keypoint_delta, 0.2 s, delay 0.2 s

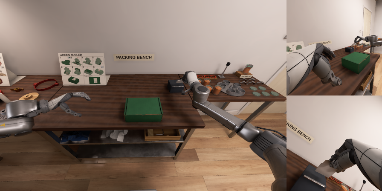R 312 422 678, -1 62 79, -2 -79 62, 0, tips 17 41 135, 25 53 135, 6 55 135, -11 51 131. L -331 430 392, 68 73 11, -33 44 -84, 79, tips 11 -3 134, 25 -99 135, 7 -99 136, -12 -99 132. Base. Camera 1386, 0 66 75, 100 -1 0

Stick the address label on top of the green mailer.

R505501500500501499500501499t498507498i499498499m501498498r500499499 L505498500497502496501499504t500500500i500500500m500500500r500500500 B496486501
